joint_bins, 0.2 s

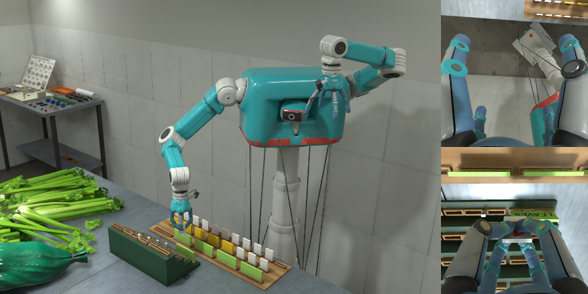R joints -13 47 -1 103 46 -84 10, 278 -498 124, 3 1 -100, 100 -6 3, 5, tips 0 -9 121, 10 0 122, 0 9 122, -8 0 122. L joints 114 27 -69 73 -67 103 -15, 419 -2 621, 0 0 -100, 0 -100 0, 126, tips 0 73 123, 73 0 123, 0 -73 123, -73 0 123. Torso joints 658. Base. Camera 1857 -574 1063, -92 13 -36, 14 99 1

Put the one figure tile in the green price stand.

123 131 132 108 134 143 109 0 128 128 128 128 128 128 128 128 128 128 128 128 128 128 128 128 128 128 128 255 128 128 128 128 128 128 128 128 128 128 128 128 128 128 128 128
